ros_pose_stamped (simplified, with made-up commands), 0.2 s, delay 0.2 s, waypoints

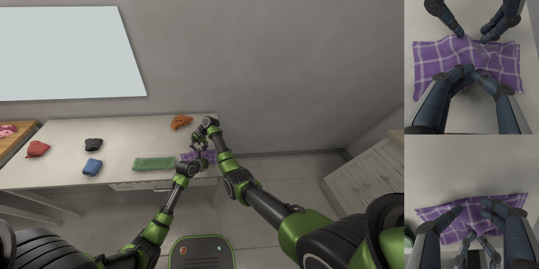R 654 -12 839, 0 -2 -100, 4 -100 2, 32, tips 0 -25 145, 12 24 146, -12 24 146. L 570 -17 828, 64 -1 -77, 1 -100 2, 0, tips 0 7 145, 12 -4 147, -12 -1 145. Base. Head -3 49. Camera 112 -4 1600, 66 -3 -75, -5 -100 0
right_pose: {position: {x: 0.6538, y: -0.0119, z: 0.8391}, orientation: {x: 1.000, y: 0.021, z: 0.000, w: 0.012}}
right_gripper: {position: 0.0315}
right_thumb: {thumb_x: 0.0000, thumb_y: -0.0249, thumb_z: 0.1454}
right_index: {index_x: 0.0115, index_y: 0.0239, index_z: 0.1464}
right_middle: {middle_x: -0.0115, middle_y: 0.0236, middle_z: 0.1464}
left_pose: {position: {x: 0.5703, y: -0.0171, z: 0.8277}, orientation: {x: 0.939, y: 0.005, z: 0.342, w: 0.006}}
left_gripper: {position: 0.0000}
left_thumb: {thumb_x: 0.0000, thumb_y: 0.0065, thumb_z: 0.1445}
left_index: {index_x: 0.0115, index_y: -0.0037, index_z: 0.1465}
left_middle: {middle_x: -0.0115, middle_y: -0.0014, middle_z: 0.1445}
base: {forward: 0.0000, left: 0.0000, turn_left: 0.000}
head: {pan: -0.049, tilt: 0.849}

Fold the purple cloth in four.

right_pose: {position: {x: 0.6480, y: -0.0076, z: 0.8231}, orientation: {x: 0.999, y: 0.030, z: 0.000, w: 0.012}}
right_gripper: {position: 0.0320}
right_thumb: {thumb_x: 0.0000, thumb_y: -0.0254, thumb_z: 0.1453}
right_index: {index_x: 0.0115, index_y: 0.0240, index_z: 0.1463}
right_middle: {middle_x: -0.0115, middle_y: 0.0237, middle_z: 0.1464}
left_pose: {position: {x: 0.5706, y: -0.0170, z: 0.8276}, orientation: {x: 0.939, y: 0.005, z: 0.343, w: 0.006}}
left_thumb: {thumb_x: 0.0000, thumb_y: -0.0044, thumb_z: 0.1392}
left_index: {index_x: 0.0115, index_y: 0.0070, index_z: 0.1417}
left_middle: {middle_x: -0.0115, middle_y: 0.0039, middle_z: 0.1418}
base: {forward: 0.0000, left: -0.0003, turn_left: 0.000}
head: {pan: -0.051, tilt: 0.851}
